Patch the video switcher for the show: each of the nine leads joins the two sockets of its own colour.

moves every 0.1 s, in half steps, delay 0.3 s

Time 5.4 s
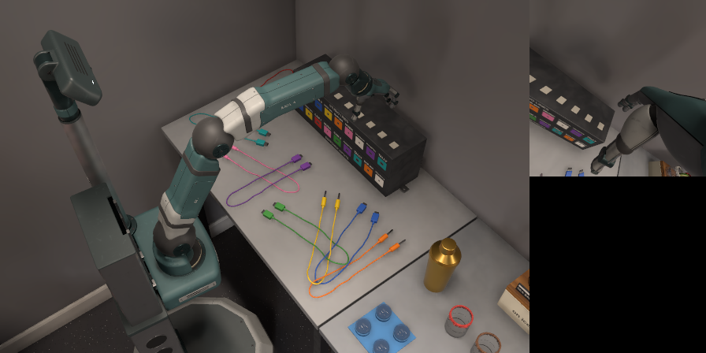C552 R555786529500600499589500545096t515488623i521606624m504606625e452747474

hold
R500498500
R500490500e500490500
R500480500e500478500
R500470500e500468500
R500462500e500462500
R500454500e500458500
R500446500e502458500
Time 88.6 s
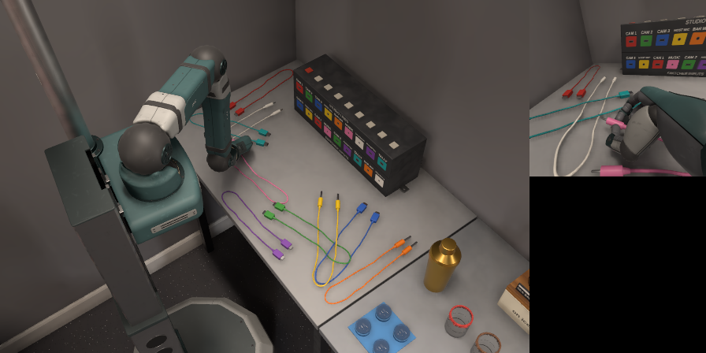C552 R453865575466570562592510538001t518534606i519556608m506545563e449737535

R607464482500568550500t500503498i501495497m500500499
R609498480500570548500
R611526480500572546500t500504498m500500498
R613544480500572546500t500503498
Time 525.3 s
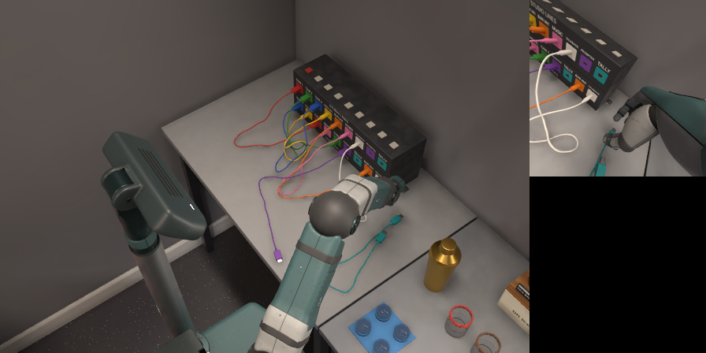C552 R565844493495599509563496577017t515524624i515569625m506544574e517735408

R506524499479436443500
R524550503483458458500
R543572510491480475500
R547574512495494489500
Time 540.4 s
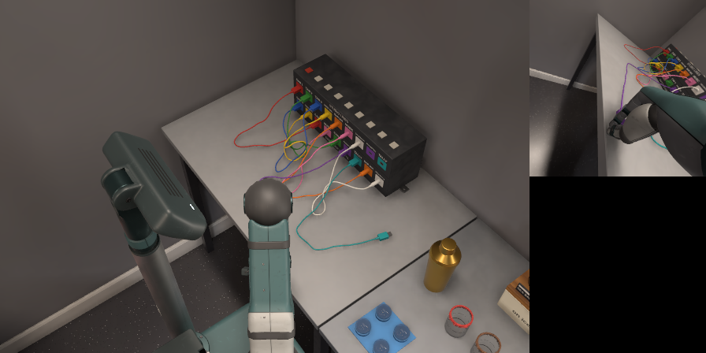C552 R482872459500600500503500600000t515539624i517551625m506544568e485732414

R532500516500508500500t501511496i501490496m500500498
R534500517500508500500m500500497
R534500517500508500500m500500497
R534500519500508500500t502510497i502490496m500500497
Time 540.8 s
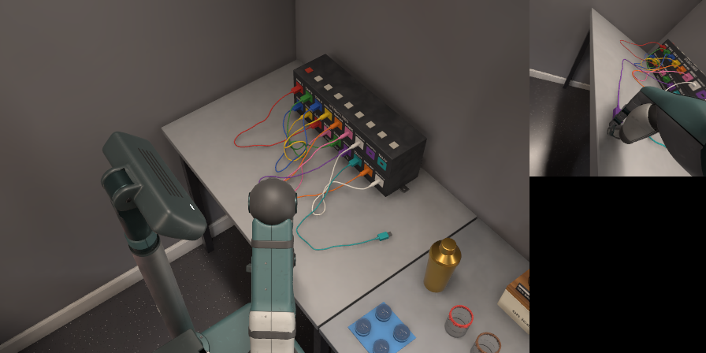C552 R488872462500600500508500600000t515540624i517550625m506544568e488733415

R534500520500506500500
R534500520500506500500m500501498
R530500518500506500500
R523500513500504500500
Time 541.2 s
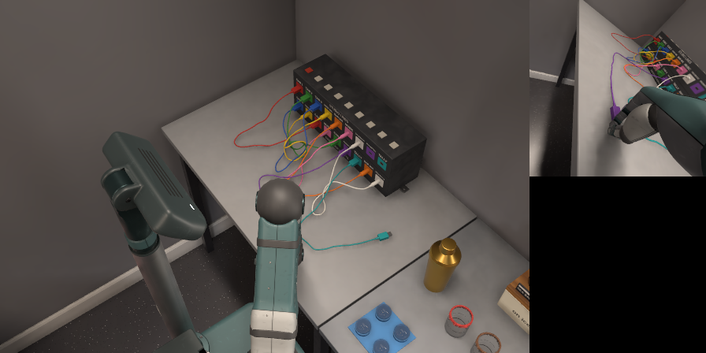C552 R495872466500600500513500599000t515540624i517550625m506544564e492734415

R513496506
R502488496
R497476490
R498460488
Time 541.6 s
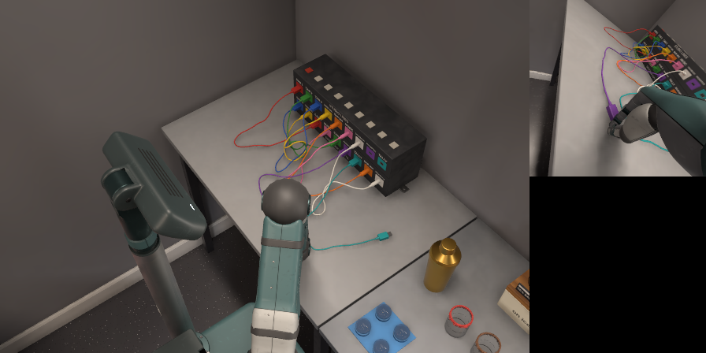C552 R499872469500600499517501599000t515540624i517550625m506545563e494734415

R505452491500502500500
R512450498500504500500
R514460502
R508480501
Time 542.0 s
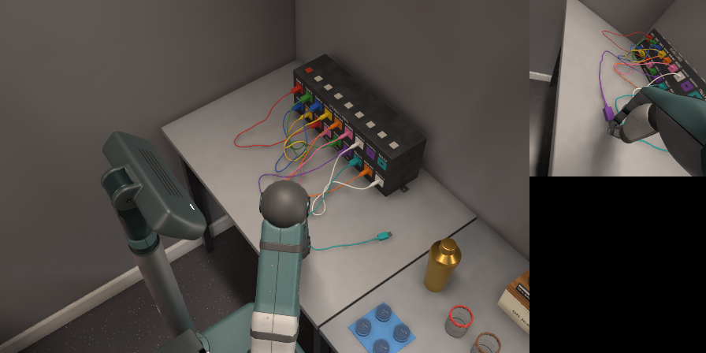C552 R499864467500600500517500599000t515540624i517550625m506545563e493728409

Rt501504499i500497499m500500499
Rt500503499m500499501
Ri500497499m500499503
R504500502507510507500t500501499i500499499m500499504
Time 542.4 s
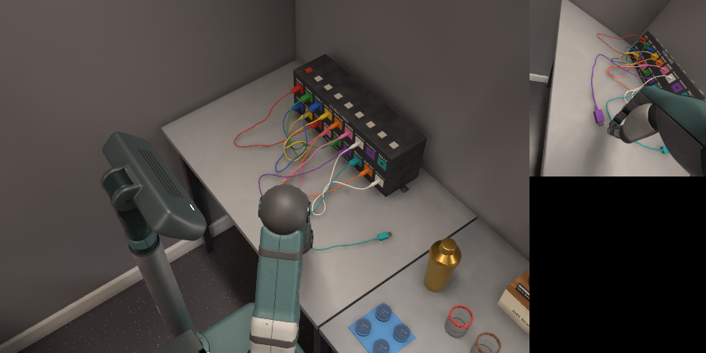C552 R501859467500600500518500598000t515540624i517550625m506545563e493725405

R507500509518528516500t500494500i499507501m500499506
R510500513530544530500t501486500i499516501m500499507
R514502518541556542500t501485500i499518500m500500507
R516504520548560551500i499514500m500500502
R516506520549558555500t500495500m500500502
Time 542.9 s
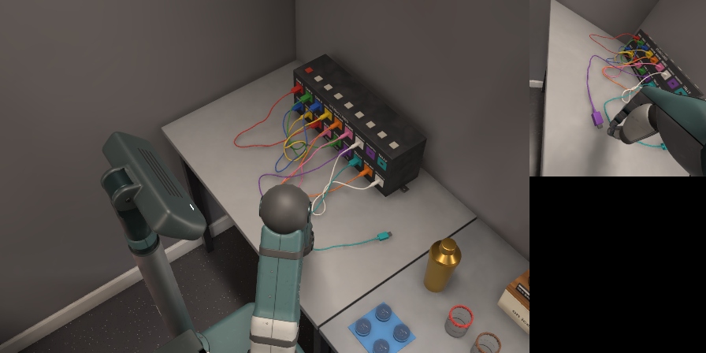C552 R502859468495600506528496596000t514538624i517552625m506544567e494725405

R516506520551552557500
R516508520553546561500
R514508518549538557500
R510506513540526546500
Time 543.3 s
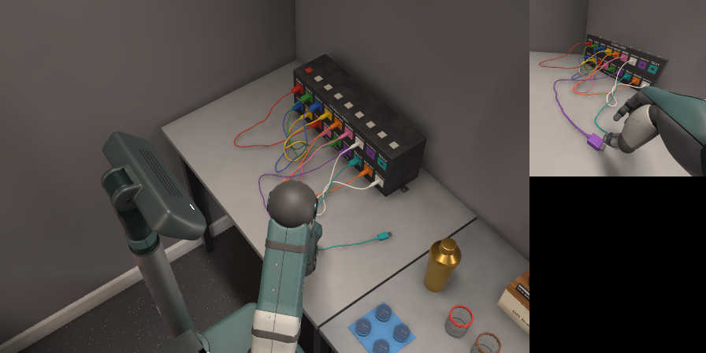C552 R504859474472585544568485572017t515524624i516570626m506543573e498733413

R507504509525514527500
R504502502511506511500
R502500500
hold
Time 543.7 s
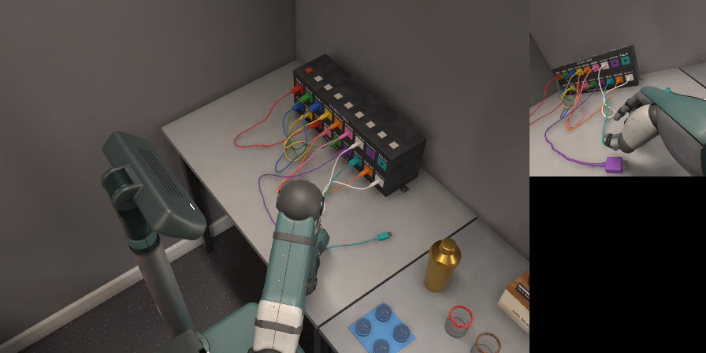C552 R506859479461547579589499545018t515524624i515571626m506543574e502750426

R502500500500500500500
R496506498
R487514492500498500500
R477524487500496500500
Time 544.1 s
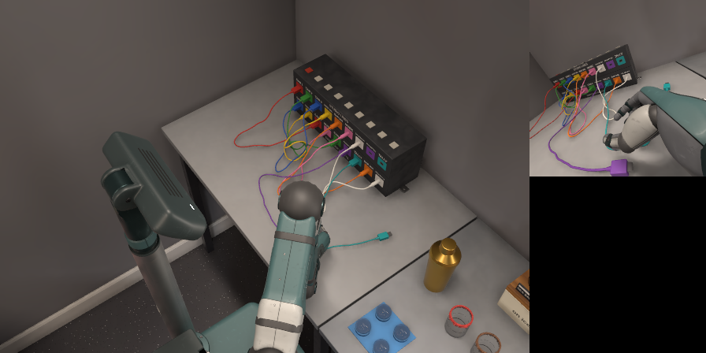C552 R506859480461544581590500543018t515524624i515571626m506543574e502750426

R470532484500494500500
R470536486500494500500
R476540487500494500500t500501500
R485538492
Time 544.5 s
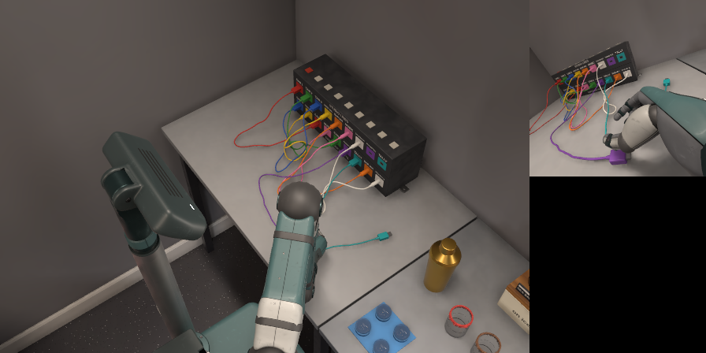C552 R502863477459544580589500546018t515524624i515571626m506543574e500755429

R492532497
R498520498t500504500i500494499
hold
Rt500504500i500494500
